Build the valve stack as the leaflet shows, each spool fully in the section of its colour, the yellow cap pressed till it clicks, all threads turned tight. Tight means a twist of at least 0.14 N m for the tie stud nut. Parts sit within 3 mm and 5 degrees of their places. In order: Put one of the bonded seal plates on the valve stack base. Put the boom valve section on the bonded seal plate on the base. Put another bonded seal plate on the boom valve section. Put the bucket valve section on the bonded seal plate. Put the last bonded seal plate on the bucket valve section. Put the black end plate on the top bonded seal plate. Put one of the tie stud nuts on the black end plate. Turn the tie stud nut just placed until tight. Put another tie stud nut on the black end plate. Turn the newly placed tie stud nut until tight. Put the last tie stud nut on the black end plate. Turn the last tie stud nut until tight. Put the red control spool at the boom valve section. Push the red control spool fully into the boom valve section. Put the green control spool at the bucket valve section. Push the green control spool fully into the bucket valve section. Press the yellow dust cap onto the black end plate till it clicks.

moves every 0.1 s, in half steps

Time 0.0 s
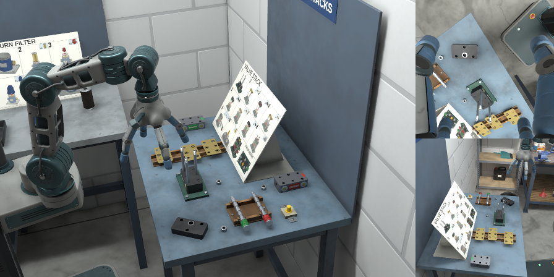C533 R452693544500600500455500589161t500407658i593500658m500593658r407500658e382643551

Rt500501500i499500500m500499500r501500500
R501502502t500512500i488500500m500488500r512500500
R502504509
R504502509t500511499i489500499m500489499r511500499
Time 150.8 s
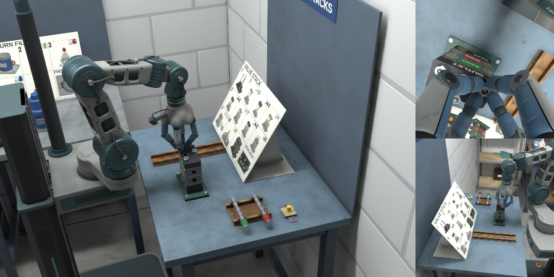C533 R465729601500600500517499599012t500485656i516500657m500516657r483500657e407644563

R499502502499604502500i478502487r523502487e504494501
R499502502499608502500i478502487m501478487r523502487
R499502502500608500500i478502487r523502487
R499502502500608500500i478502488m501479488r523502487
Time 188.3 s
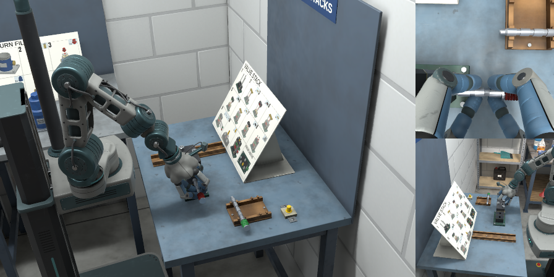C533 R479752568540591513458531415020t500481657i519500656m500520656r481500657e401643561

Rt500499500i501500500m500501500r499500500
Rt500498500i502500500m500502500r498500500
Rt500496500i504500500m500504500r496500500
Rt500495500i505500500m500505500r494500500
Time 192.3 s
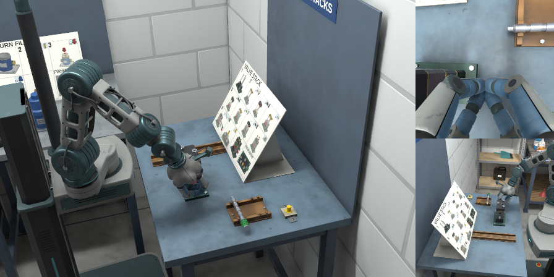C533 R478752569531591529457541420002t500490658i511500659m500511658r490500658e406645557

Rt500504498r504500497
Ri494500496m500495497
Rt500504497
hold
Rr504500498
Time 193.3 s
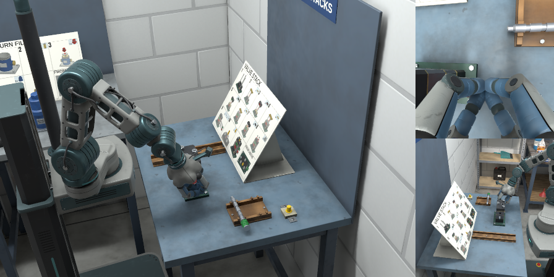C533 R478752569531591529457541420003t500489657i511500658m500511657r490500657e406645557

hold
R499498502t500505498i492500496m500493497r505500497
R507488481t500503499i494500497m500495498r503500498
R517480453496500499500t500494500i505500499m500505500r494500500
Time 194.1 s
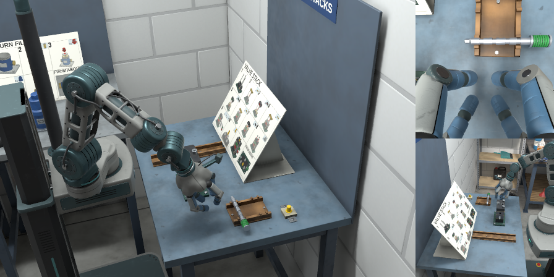C533 R489749550536591520457535416037t500472658i527500657m500527657r472500657e410646553

R557512435484504490500t500499500
R551514450486504490500
R533510472
R513504491t500501500i499500500m500499500r501500500
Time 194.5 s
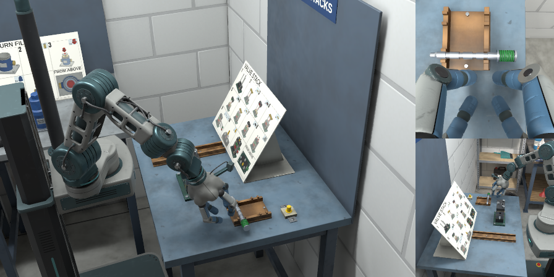C533 R498752540540591512457530415038t500471658i528500657m500528657r472500657e417649550

R501500498498502499500
hold
hold
R530504512
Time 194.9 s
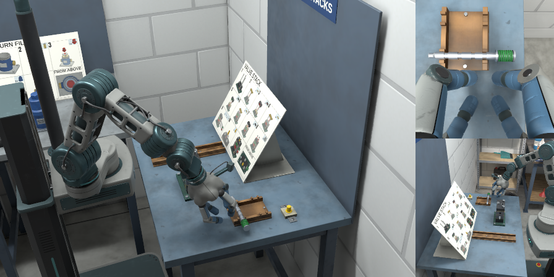C533 R498752540541591511456530415036t500472658i527500657m500527657r472500657e417649550

R559512520
R565528522
R552538516
R531536508
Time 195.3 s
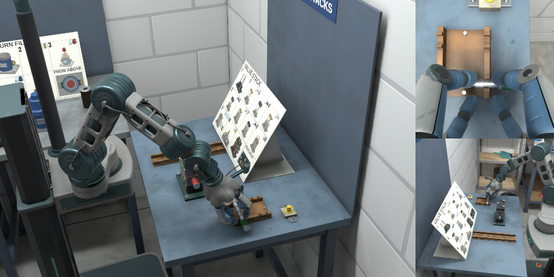C533 R510758544540591511456530415036t500472658i527500657m500527657r472500657e428653550

R519530505
R508516502
hold
hold
Rt500505500i496500500m500496500r504500500
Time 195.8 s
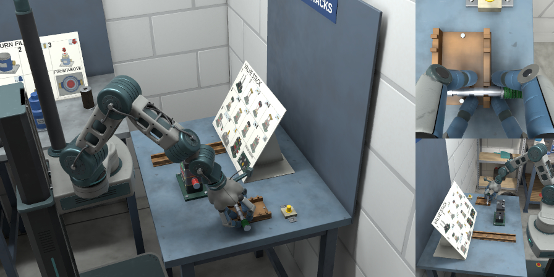C533 R512761545541591511457530415036t500472658i527500657m500527657r472500657e432655550

hold
Rt500505500i495500500m500496500r504500500
Rt500505500i495500500m500495500r504500501
Rt500505500i494500500m500494500r504500501
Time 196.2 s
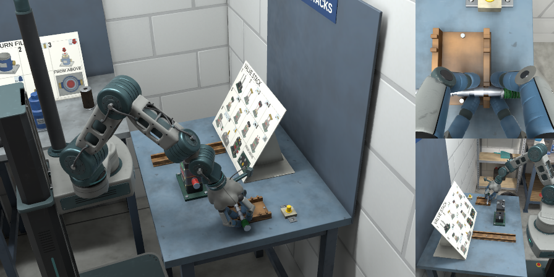C533 R512761545541591511457530415027t500478658i524500658m500525658r477500657e432655550

Rt500501499i494500499r505500500
Rt500500499i494500499m500499499r500500499
Rt500504499i495500498m500494498r505500498
Rt500509497i489500495m500487494r513500494
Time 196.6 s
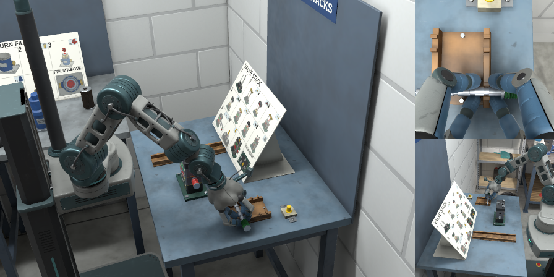C533 R512761544541591511457530415024t500479657i521500658m500523658r478500658e432655550

Rt500514494i482500490m500480490r520500490
Rt500514493i480500489m500479489r521500489
Ri482500490
Rr520500490
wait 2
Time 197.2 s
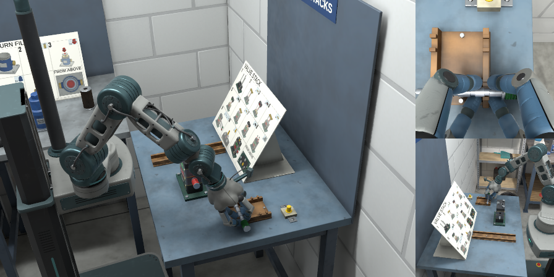C533 R512761544541591511456530415020t500482657i518500657m500520657r480500657e432655549

R491482502
R479464501
R457452505
R441450513
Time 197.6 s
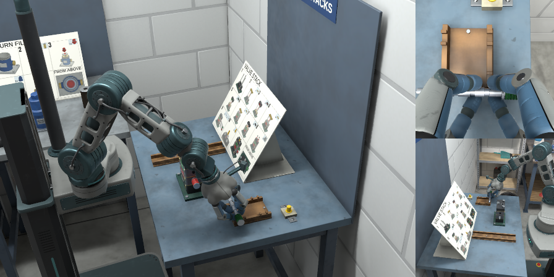C533 R506754545541591511457530415019t500482657i518500657m500520657r480500657e426651551

R428452520
R421456522
R420462526
R426468528
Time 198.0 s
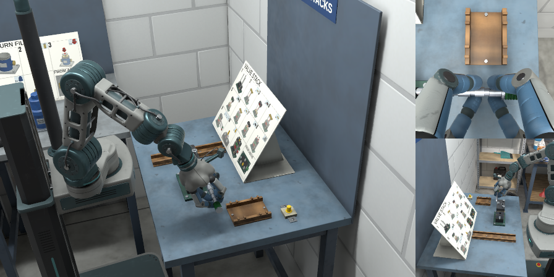C533 R490745550541591511457530415019t500482657i518500657m500520657r480500657e408645556

R441478528
R458488526
R479494517
hold
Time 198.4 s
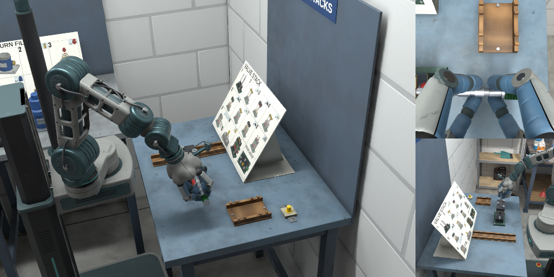C533 R482743555541591511457530415019t500482657i518500657m500520657r480500657e398643559

Ri483500492m499481490
R500500500m499481490
Rm499481490
R498500508504500501500i483499491m498481490
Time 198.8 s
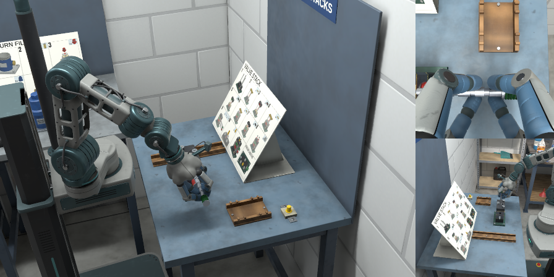C533 R482743555541591511457530415019t500482657i518500657m500520657r480500657e398643559

R498500514506500502500i483499491m498481490
R498500516i483499491m498481490
R495500517502498501500i483499491m498481490r520499490
R495498517i483499491m498481490r520499490
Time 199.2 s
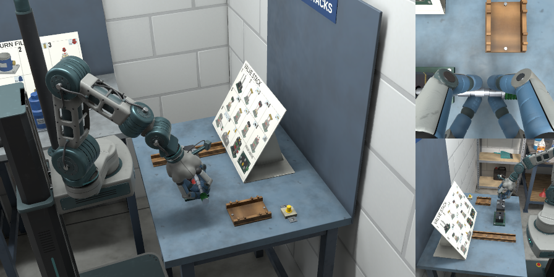C533 R481744558540591514457532416019t500482657i518500657m500520657r480500657e398643559

R495498519i483499491m498481490r520499490
R494500523i483499491m498481490r520499490
R490500530i483499491m498481490r520499489
R488498536i483499491m498481490r520499489
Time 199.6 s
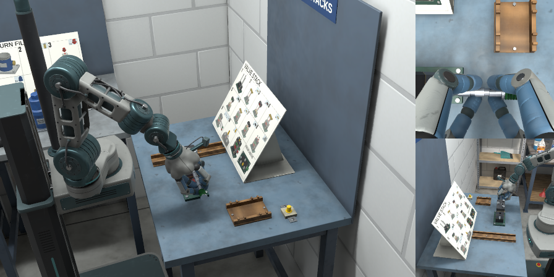C533 R480744564540591514457532416019t500482657i518500657m500520657r480500657e396643560

R488498536i483499491m498481490r520499489
R494498523i483499491m498481490r520499489
R497498510i483499491m498481490r520499489
Ri483499491m498481490r520499490
Ri483499491m498481490r520499489
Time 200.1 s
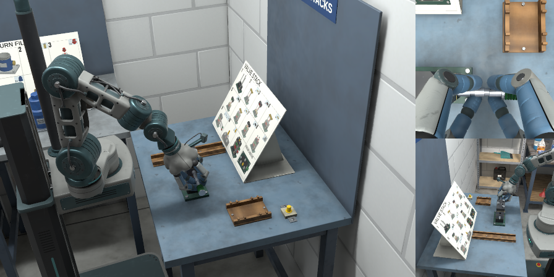C533 R479743568540591514457532416019t500482657i518500657m500520657r480500657e394642561

R500500500t500509496i487499494m498485493r515499493
Rt500503499i496500498m499495498r505500498
Rt500499500i501500500m500501500r499500500
Rt500497500i503500500m500503500r497500500
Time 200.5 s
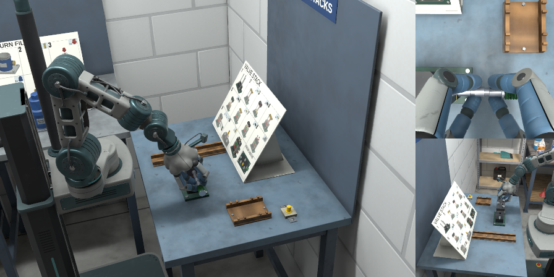C533 R479744568540591514457532416023t500480658i520500657m500522658r478500658e394642561

Rt500495500i505500500m500505500r495500500
Rt500493500i507500500m500507500r494500500
Rt500494500i506500500m500507500r495500500
Rt500497500i503500500r498500500
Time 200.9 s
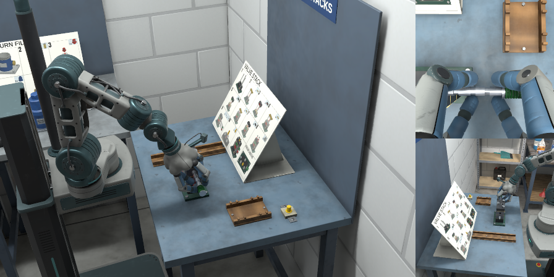C533 R479743568540591514457532416037t500473657i527500657m500529658r473500658e394642561

R498496499m500501500
R491478495m500498500
R485462488t500505500i495500500m500495500r506500500
R489462472503500503500m500495500
